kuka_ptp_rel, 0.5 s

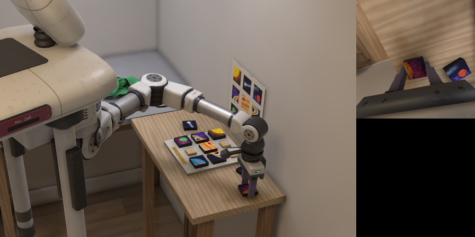R joints -20 89 96 98 92 85 130, 700 -247 20, 1 1 -100, 47 88 1, 47. Torso joints 606. Camera -448 -1127 1126, 59 62 -51, 73 -68 2

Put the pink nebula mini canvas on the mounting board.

PTP_REL {A1 -6.16, A2 3.05, A3 -3.12, A4 3.95, A5 -3.56, A6 2.29, A7 -12.16}
GRIP(45.2)
